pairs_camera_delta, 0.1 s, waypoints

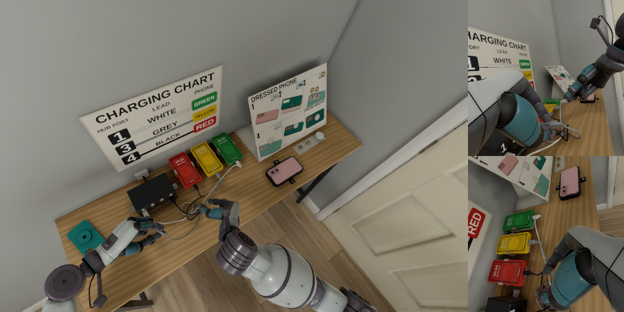R -89 165 827, -77 -16 62, 64 -16 75, 12, tips 22 35 153, 23 81 155, 9 54 91. L -243 238 771, 56 11 82, -30 95 8, 0, tips 22 -44 153, 24 -69 155, 8 -55 83. Base. Camera 926, 9 -50 -86

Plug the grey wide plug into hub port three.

R: position x=-26 y=+36 z=-42 rotation rx=-8.3 ry=-10.7 rz=-1.6 grip=-1 thumb thumb_x=-1 thumb_y=+1 thumb_z=+0 index index_x=+0 index_y=-1 index_z=+0 middle middle_x=+0 middle_y=+0 middle_z=+1 | L: position x=-1 y=+1 z=-1 rotation rx=-0.3 ry=-0.4 rz=-0.4 grip=+1 thumb thumb_x=+1 thumb_y=-4 thumb_z=-1 index index_x=+0 index_y=+4 index_z=-1 middle middle_x=+0 middle_y=+0 middle_z=-1 | base forward=+0 left=+0 turn_left=+0.0
